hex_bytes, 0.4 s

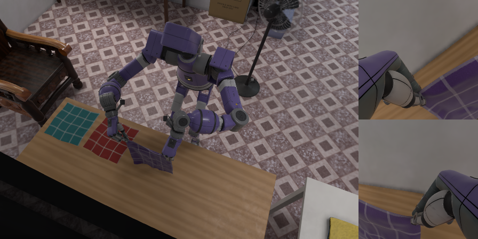R -257 1107 543, 57 76 -31, -32 -14 -94, 0, tips 14 41 125, 17 52 126, 6 45 62, -10 44 55. L -38 1107 450, -1 99 -11, 43 11 90, 0, tips 14 -40 126, 17 -51 125, 7 -45 63, -10 -44 56. Base. Camera 2184, 1 86 52, 100 -1 0

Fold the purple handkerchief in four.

7FA7F380D800800800FFF80080080080080080080080080080080080080080C816800800800FEE800800800800800800800800800800800800800800800
